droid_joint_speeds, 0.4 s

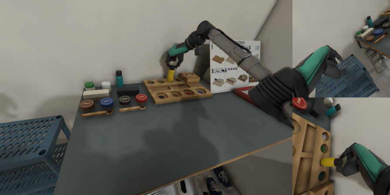R joints 110 44 -73 49 97 -69 -63, 733 -359 123, 36 -23 -91, 52 85 -1, 13, tips 15 28 124, 15 67 125, 6 45 63, -10 43 56, -22 42 51. L joints 90 112 -49 132 104 -55 19, 433 328 160, 23 -15 -96, -95 16 -25, 14, tips 15 -26 124, 15 -68 125, 6 -43 74, -10 -40 66, -21 -39 60. Torso joints 157. Base. Head -17 22. Camera 196 -27 323, 77 -27 -58, -29 -96 7

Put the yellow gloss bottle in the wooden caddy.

[-0.03, 0.01, 0.00, 0.02, 0.00, 0.03, 0.00, 1.00, 0.000, 0.000, 0.000, 0.000, 0.000, 0.000, 0.000, 0.000, 0.000, 0.000, 0.000, 0.000, 0.000, 0.000, 0.000, 0.00, 0.00, 0.00, 0.00, 0.00, 0.00, 0.00, 0.85, 0.000, 0.000, 0.000, 0.000, 0.000, 0.000, 0.000, 0.000, 0.000, 0.000, 0.000, 0.000, 0.000, 0.000, 0.000, 0.000, 0.000, 0.000, 0.000, 0.00, 0.00]
